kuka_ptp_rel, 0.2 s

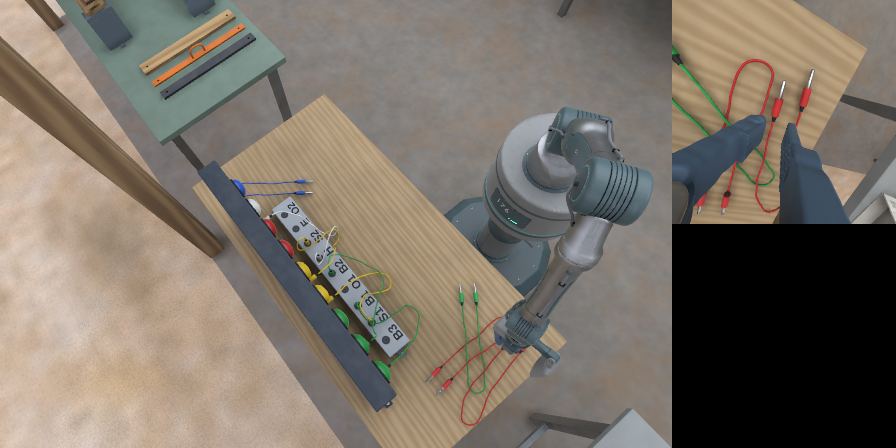R joints -31 42 110 22 23 5, 472 305 70, 0 18 -98, -10 98 18, 24. Torso joints 232. Base. Camera 836 158 1382, -15 -33 -93, -78 61 -9

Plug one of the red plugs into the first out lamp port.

PTP_REL {A1 -0.12, A2 2.10, A3 -0.90, A4 0.50, A5 -0.36, A6 -0.36}
